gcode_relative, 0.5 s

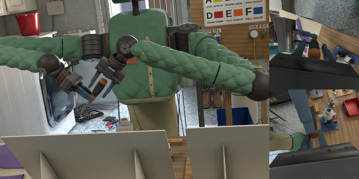R 552 -147 197, 0 71 -70, 100 0 0, 26. L 552 -118 226, 0 -66 -75, 0 75 -66, 55. Camera 1869 259 584, -95 -17 -27, -14 98 -12

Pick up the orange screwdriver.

T1 G91 G1 X-0.1 Y0.1 Z0.1 A0.0 B0.0 C0.0 S11.0
T2 G91 G1 X-0.1 Y-11.7 Z-13.0
